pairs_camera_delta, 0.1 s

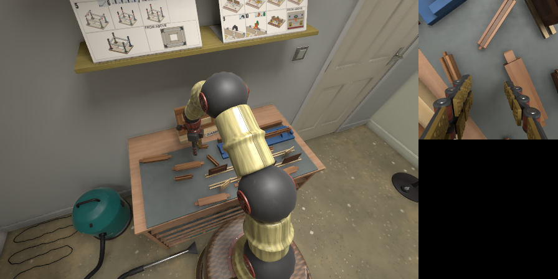R -74 53 1031, 2 61 79, -19 78 -60, 50. Camera 948, 0 -61 -79

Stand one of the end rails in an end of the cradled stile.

position x=-45 y=+16 z=-2 rotation rx=+0.0 ry=+2.0 rz=+3.3
